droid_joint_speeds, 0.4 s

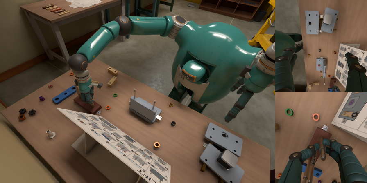R joints 102 49 -97 52 -69 78 157, 622 -280 100, 0 1 -100, 73 68 1, 5, tips 0 -11 145, 12 12 146, -12 10 146. L joints 114 84 -61 122 -55 104 83, 319 224 333, 1 0 -100, 98 22 0, 126, tips 0 75 145, 12 -74 147, -12 -74 147. Torso joints 471. Base. Camera 755 195 682, -47 -46 -75, -74 67 6

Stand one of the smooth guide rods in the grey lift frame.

[0.25, 0.12, 0.06, 0.15, 0.02, 0.26, -0.14, 1.00, 0.000, 0.003, 0.001, 0.000, -0.003, 0.000, 0.000, -0.003, -0.003, 0.00, 0.00, 0.00, 0.00, 0.00, 0.00, 0.00, 0.00, 0.000, 0.000, 0.000, 0.000, 0.000, 0.000, 0.000, 0.000, 0.000, 0.000, 0.000, 0.000, 0.000]
